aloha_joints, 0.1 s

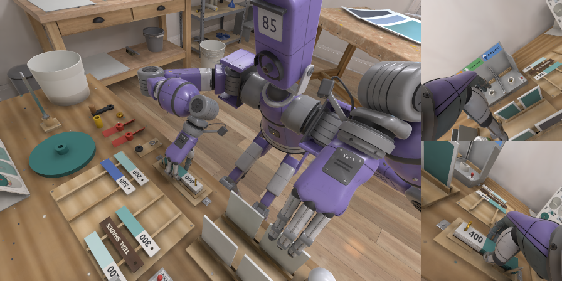R joints 123 46 -77 139 -123 98 -94, 456 -96 35, 2 0 -100, 100 1 2, 28, tips 15 25 125, 24 68 126, 6 68 126, -10 42 56. L joints 156 55 -67 100 88 -106 44, 499 249 299, 0 0 -100, -100 0 0, 96, tips 15 12 123, 21 -106 124, 4 -106 125, -13 -107 122. Torso joints 250. Base. Camera 741 256 632, -54 -46 -71, -69 72 7
[2.714, 0.966, -1.175, 1.751, 1.536, -1.856, 0.765, 1.00, 0.015, 0.012, 0.123, 0.021, -0.106, 0.124, 0.004, -0.106, 0.125, -0.013, -0.107, 0.122, 2.139, 0.805, -1.340, 2.426, -2.149, 1.716, -1.637, 0.29, 0.015, 0.025, 0.125, 0.024, 0.068, 0.126, 0.006, 0.068, 0.126, -0.010, 0.042, 0.056, 0.250, 0.000, 0.000, 0.000]

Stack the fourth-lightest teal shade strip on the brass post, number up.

[2.714, 0.966, -1.175, 1.751, 1.536, -1.856, 0.764, 1.00, 0.015, 0.012, 0.123, 0.021, -0.106, 0.124, 0.004, -0.106, 0.125, -0.013, -0.107, 0.122, 2.169, 0.799, -1.311, 2.415, -2.101, 1.733, -1.647, 0.33, 0.015, 0.023, 0.125, 0.024, 0.070, 0.126, 0.006, 0.070, 0.126, -0.010, 0.042, 0.056, 0.250, 0.000, 0.000, 0.000]
